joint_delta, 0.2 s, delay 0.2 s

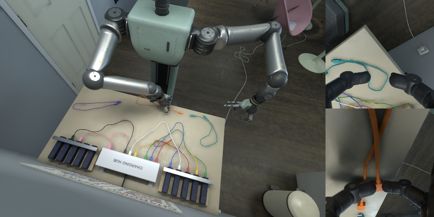R joints 81 2 -119 116 -41 -19 -1, 241 131 5, -15 39 -91, -97 -24 5, 7, tips 0 -14 129, 23 85 143, 0 11 131, -23 87 141. L joints 81 121 -90 117 -70 9 -41, 258 569 137, 19 -14 -97, 63 78 1, 25, tips 0 22 129, 23 -103 129, 0 -20 131, -23 -100 131. Torso joints 769. Base. Camera 764 182 966, -46 -8 -89, -26 96 5

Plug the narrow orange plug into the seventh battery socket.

R503501503504497501504493t500518487i500504498m500474479r500500500 L500500500500500500500501t500500500i500500500m500500500r500497497 B500500500
